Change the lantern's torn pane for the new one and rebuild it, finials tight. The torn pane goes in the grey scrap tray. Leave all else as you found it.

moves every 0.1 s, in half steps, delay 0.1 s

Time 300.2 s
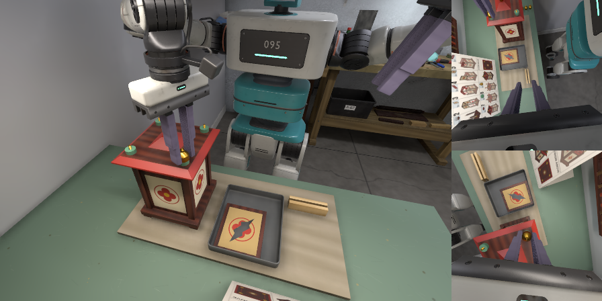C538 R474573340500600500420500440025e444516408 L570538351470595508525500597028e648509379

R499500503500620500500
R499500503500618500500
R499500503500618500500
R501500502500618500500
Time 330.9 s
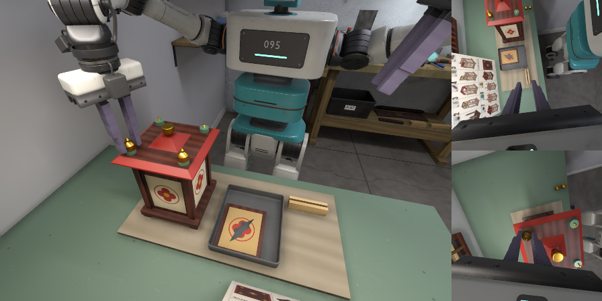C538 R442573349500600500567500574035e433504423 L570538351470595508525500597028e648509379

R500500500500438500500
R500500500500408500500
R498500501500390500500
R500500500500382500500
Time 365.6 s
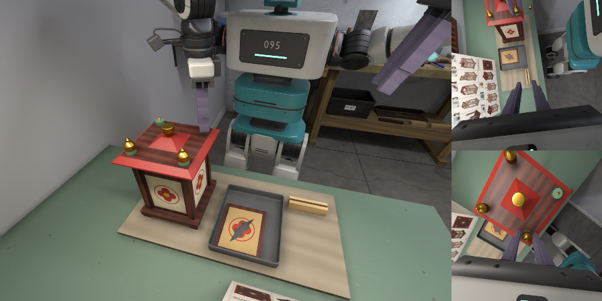C538 R482573372500600500461500592033e437492430 L570538351470595508525500597028e648509379

R499500498500382500500
R500500500500382500500
R500500500500382500500
R500502500500380500500e488526491
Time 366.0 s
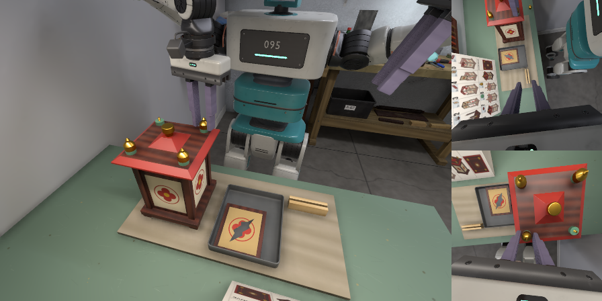C538 R482573372500600500404500527033e433499428 L570538351470595508525500597028e648509379

R500502500500380500500
R500500500500382500500
R501500502501382502500
R500500500500382500500e492522491
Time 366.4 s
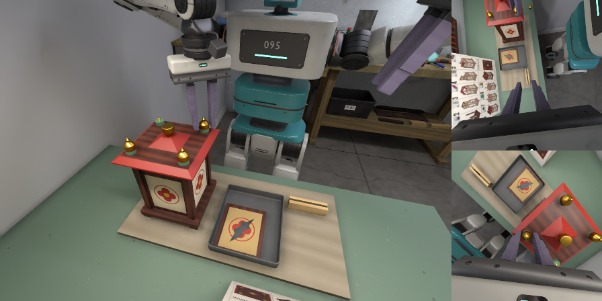C538 R482573372500600500419500442033e430505426 L570538351470595508525500597028e648510379

R500500500500382500500
R500500500500382500500
R500502500501382502500e497520490
R500500500503382501500
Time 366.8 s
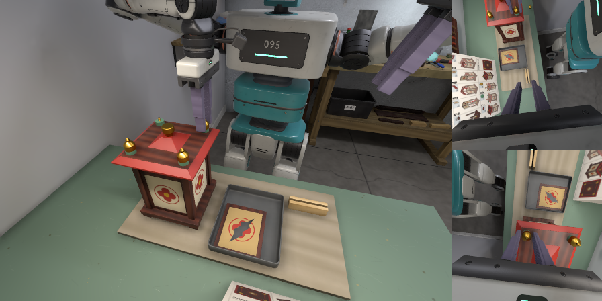C538 R482573372500600500494500400033e429509425 L570538351470595508525500597028e648509379

R502500499502380499500
R500500500500380500500e496522493
R498500501500382500500
R501500502500382500500e499516494
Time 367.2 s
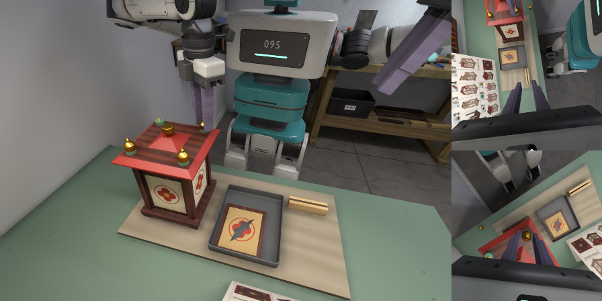C538 R482573372500600500575500433033e428514423 L570538351470595508525500597028e648509379

R500500500500382500500
R500500500500382500500
R500500500501388502486e500514493
R500502500501420502500
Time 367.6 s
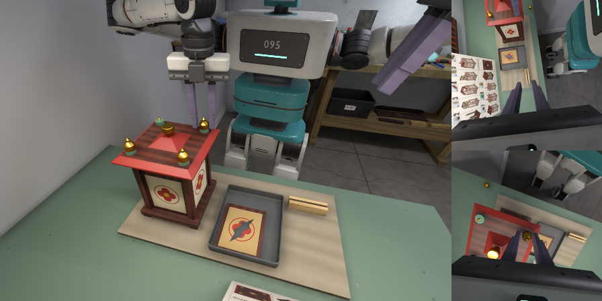C538 R482573372500600500599499515033e427518422 L570538351470595508525500597028e648509379

R502500499500462500500
R500500500500514500500
R500500500500560500500
R500500500500594500500e501482506
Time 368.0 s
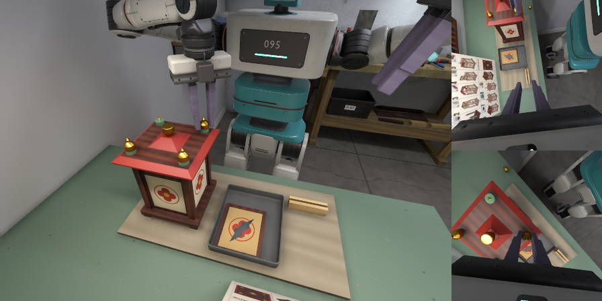C538 R483573372500600500596500529025e427518422 L570538351470595508525500597028e648509379

R500500500498612501500
R500500500498618501500
R500500500500618500500e504480507
R500500500500618500500
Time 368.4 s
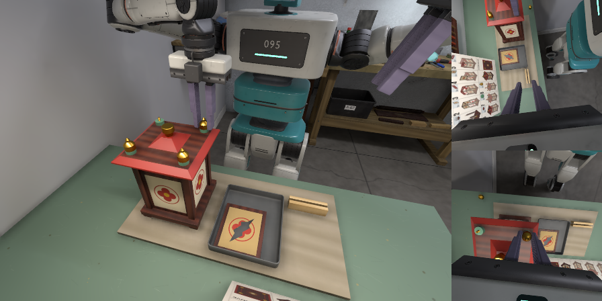C538 R483573372500600500586500449025e428514423 L570538351470595508525500597028e648509379

R500500500500618500500
R500500500500618500500e504478507
R500500500500620500500
R500500500500620500500
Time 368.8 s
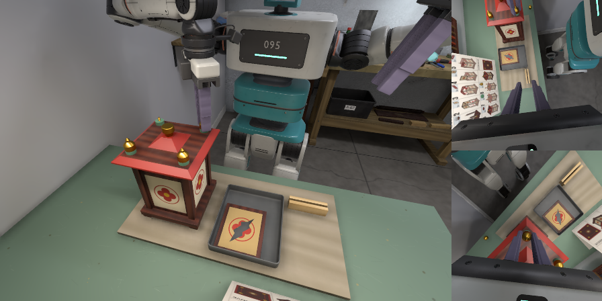C538 R483573372500600500514500401025e429509424 L570538351470595508525500597028e648509379

R500500500500618500500e506476510
R500500500498618501500
R500500500498618501500
R500500500498618501500e508474509
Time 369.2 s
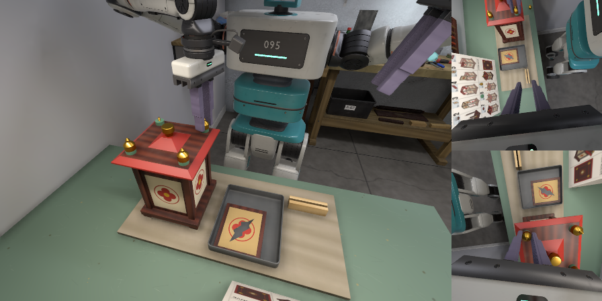C538 R483573372500600500431500427025e430505426 L570538351470595508525500597028e648510379

R500500500498620501500
R500500500500620500500
R500500500500618500500e515470510
R500500500500618500500
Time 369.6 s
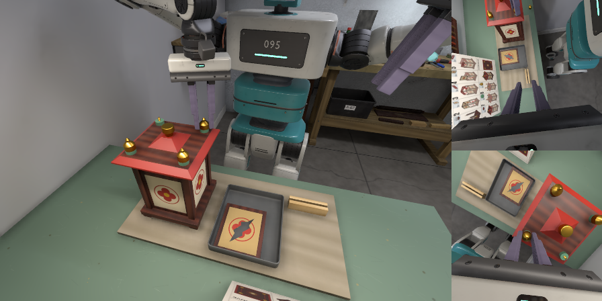C538 R483574372500600500400500508025e433499428 L570538351470595508525500597028e648509379

R500500500500618500500
R500500500500618500500
R500500500500620500500e523466512
R500500500500622500500
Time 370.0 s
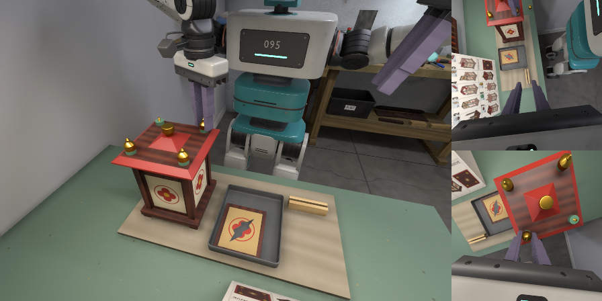C538 R483574372501600500443500582026e437492430 L570538351470595508525500597028e648509379

R497500499500614500500
R497500499500582500500
R499500498500546500504
R500500500501520502500
